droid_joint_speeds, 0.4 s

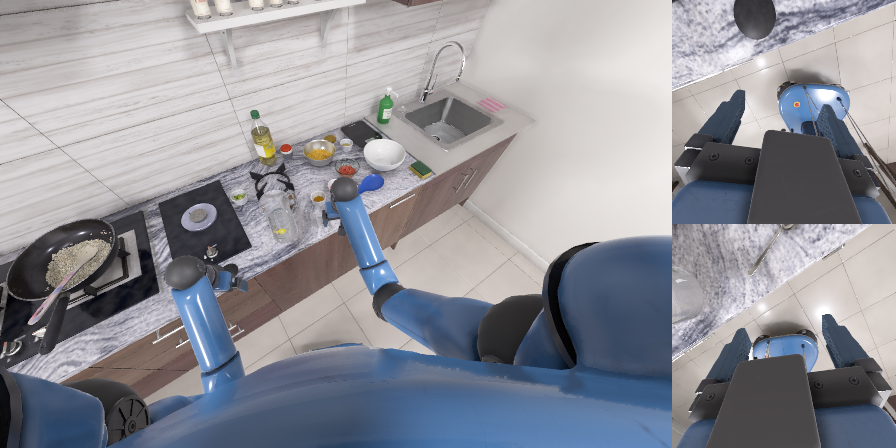R joints -14 18 101 -3 -106 12, 564 -105 134, 23 1 -97, 2 -100 -1, 93. L joints 15 -8 130 4 -113 -20, 384 283 111, 16 -2 -99, -12 -99 0, 94. Torso joints 804. Base. Head -10 56. Camera 100 -12 810, 55 -10 -83, -17 -98 0

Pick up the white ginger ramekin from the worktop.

[0.41, 0.06, 0.04, 0.13, 0.26, -0.42, 0.09, -0.72, 0.08, 0.06, -0.08, 0.10, 0.54, 0.00, 0.000, 0.000, 0.000, 0.000, 0.00, 0.00]
